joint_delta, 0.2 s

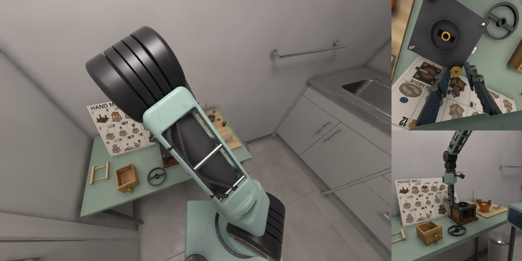R joints -61 38 -28 97 22 50 141, 423 333 120, 0 0 -100, -89 46 0, 36. Torso joints 379. Base. Camera -3 135 690, 64 0 -77, 0 -100 0

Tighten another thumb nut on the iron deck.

R548486566500446488264500 B500500500
